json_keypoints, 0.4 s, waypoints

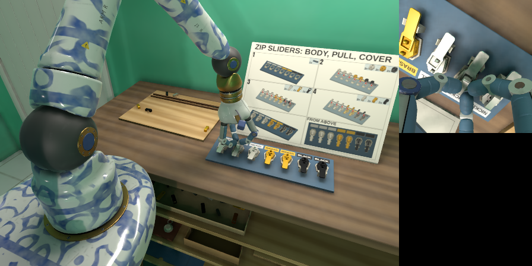R 442 -206 32, 3 -17 -98, 0 98 -17, 8, tips 0 -14 133, 9 7 132, -9 7 132. Base. Camera -166 -344 496, 76 33 -57, 39 -92 -2
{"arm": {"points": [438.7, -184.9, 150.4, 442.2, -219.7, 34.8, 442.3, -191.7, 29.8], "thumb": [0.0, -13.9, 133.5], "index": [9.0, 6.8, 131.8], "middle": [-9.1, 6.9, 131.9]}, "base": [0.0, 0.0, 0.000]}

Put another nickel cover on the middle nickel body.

{"arm": {"points": [438.5, -184.9, 147.3, 442.1, -218.3, 31.4, 442.2, -193.0, 26.9], "thumb": [0.0, -12.0, 131.5], "index": [10.0, 5.8, 130.7], "middle": [-9.0, 5.9, 130.9]}, "base": [0.1, -0.6, 0.000]}
